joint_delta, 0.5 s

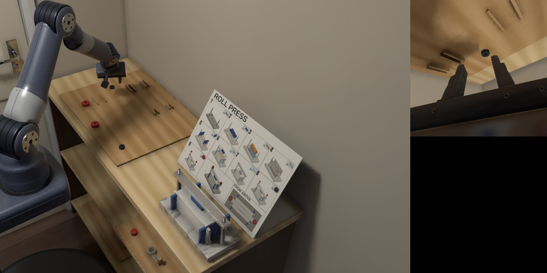R joints -28 49 81 37 28 117, 559 333 95, 27 46 -85, -87 49 -1, 44. Torso joints 563. Base. Camera -165 -1126 1122, 50 59 -63, 78 -62 4

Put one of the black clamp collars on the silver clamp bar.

R470552461562457481500
